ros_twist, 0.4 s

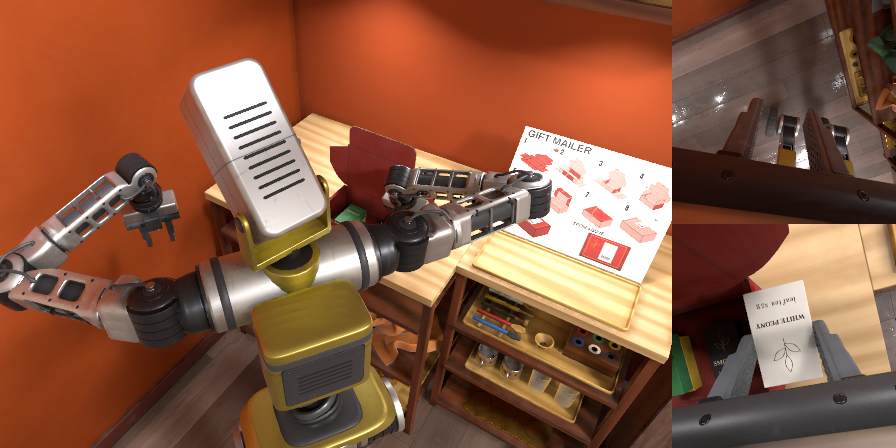R 337 -407 118, 21 -35 -91, -85 -53 0, 54. L 390 215 234, 14 0 -99, 0 -100 0, 40. Base. Camera -540 129 1036, 69 -25 -67, -36 -93 -2

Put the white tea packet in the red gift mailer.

right_twist: {linear: {x: 0.158, y: 0.120, z: -0.010}, angular: {x: 0.00, y: 0.01, z: 0.06}}
right_gripper: {position: 0.048}
left_twist: {linear: {x: 0.000, y: 0.000, z: 0.000}, angular: {x: 0.00, y: 0.00, z: 0.00}}
left_gripper: {position: 0.040}
cmd_vel: {linear: {x: 0.000, y: 0.000}, angular: {z: 0.000}}
